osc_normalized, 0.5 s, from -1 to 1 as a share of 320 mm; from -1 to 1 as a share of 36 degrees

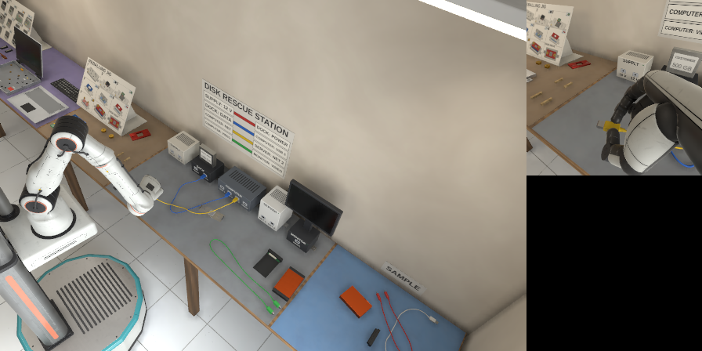R 437 -16 97, -9 54 -84, 92 37 14, 1, tips 25 51 154, 27 81 157, 9 64 89, -14 61 79, -31 60 72. Base. Camera -63 -1170 1550, 53 43 -73, 71 -69 11

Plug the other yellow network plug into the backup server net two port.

[0.112, -0.157, 0.309, 0.239, -0.133, -0.413, 0.99, 0.003, 0.014, -0.013, 0.006, -0.015, -0.012, 0.000, 0.000, 0.000, 0.000, 0.000, 0.000, 0.000, 0.000, 0.000, 0.000, 0.000, 0.000]
